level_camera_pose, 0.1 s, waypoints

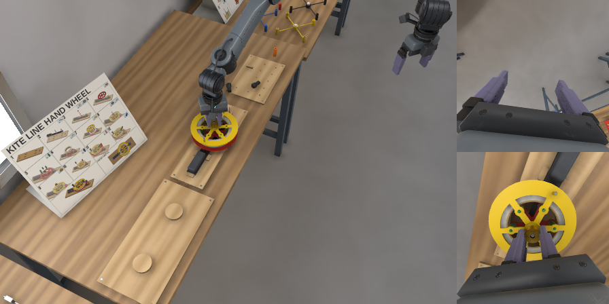R -58 1204 1011, 0 100 0, -98 0 -19, 28. L 595 979 1062, 0 100 0, 94 0 34, 94. Base. Camera 2097, 0 81 59, 100 0 0
R485801503500600500402500481028 L649745516500600500594500534094 B500500500

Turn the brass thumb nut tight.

R485801503499600500402499481035
